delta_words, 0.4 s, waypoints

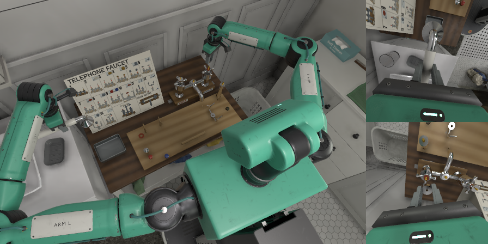R 200 904 855, 0 100 0, -63 0 -78, 25. L -404 798 387, 0 100 0, 49 0 -87, 23. Base. Camera 1141, 6 88 46, 100 -7 0

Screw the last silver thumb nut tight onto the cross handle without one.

R right 3 down 5 near 2 close 25 L up 1 tipaway 0 close 23 B500500500
